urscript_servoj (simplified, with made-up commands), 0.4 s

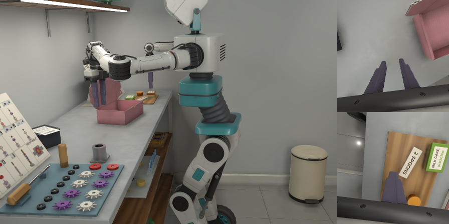R joints 85 67 -85 86 88 -90 -83, 479 -440 94, 0 0 -100, 98 21 0, 0. L joints 83 50 -73 98 87 -102 32, 476 264 144, 0 0 -100, -26 -96 0, 35. Torso joints 337. Base. Camera -322 1683 512, 30 -92 -25, -95 -30 -3
right: servoj([1.4874, 1.1698, -1.4842, 1.5045, 1.5371, -1.5772, -1.4490])
right: rq_move(255)
left: servoj([1.4496, 0.8729, -1.2759, 1.7182, 1.5225, -1.7837, 0.5611])
left: rq_move(184)
set_torso([0.337])
set_base([0.000, 0.000, 0.0000])

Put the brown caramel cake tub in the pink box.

right: servoj([1.4961, 1.1450, -1.4651, 1.3244, 1.5328, -1.5995, -1.6368])
right: rq_move(159)
set_base([0.000, 0.000, 0.0001])
